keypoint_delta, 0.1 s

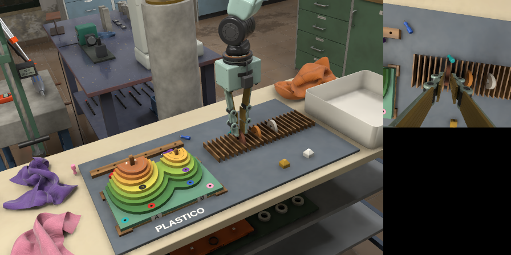R 100 674 1087, 0 100 0, 89 0 45, 20. Camera 751, -5 52 85, 100 9 0

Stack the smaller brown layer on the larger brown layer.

R500500500518500509482500491
